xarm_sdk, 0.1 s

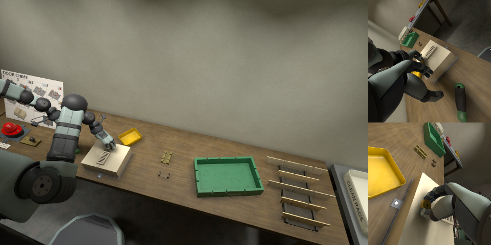R 438 -135 78, 0 0 -100, -33 -95 0, 19, tips 12 23 104, 20 54 105, 5 56 105, -8 34 54. L 399 60 149, -2 2 -100, 2 100 2, 47, tips 13 -9 104, 20 -69 105, 5 -69 105, -8 -34 55. Base. Camera -93 -661 972, 67 14 -72, 26 -97 5
right.set_servo_cartesian([437.9, -134.7, 77.5, -179.9, 0.1, -19.0])
right.set_gripper_position(201)
right.move_thumb(12.4, 23.0, 104.1)
right.move_index(19.9, 53.7, 104.9)
right.move_middle(4.8, 55.6, 105.1)
right.move_ring(-8.3, 34.3, 54.0)
left.set_servo_cartesian([398.9, 60.3, 148.6, 178.9, -1.1, 179.0])
left.set_gripper_position(498)
left.move_thumb(12.5, -9.4, 104.1)
left.move_index(19.8, -69.1, 105.3)
left.move_middle(5.4, -69.3, 105.0)
left.move_ring(-8.3, -33.6, 55.4)
base.move(0.0, 0.0, 0.0)

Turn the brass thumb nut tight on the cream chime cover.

right.set_servo_cartesian([438.3, -134.9, 78.2, -179.9, 0.2, -27.9])
right.set_gripper_position(35)
right.move_thumb(15.7, 51.1, 91.9)
right.move_index(17.8, 38.9, 99.6)
right.move_middle(4.5, 43.2, 99.4)
right.move_ring(-8.3, 34.3, 52.7)
left.set_servo_cartesian([399.1, 60.3, 148.5, 178.9, -1.1, 179.0])
left.set_gripper_position(499)
left.move_thumb(12.4, -9.7, 104.1)
left.move_index(20.0, -69.4, 105.3)
left.move_middle(5.4, -69.5, 105.1)
left.move_ring(-8.2, -33.5, 55.0)
base.move(0.0, 0.1, 0.0)
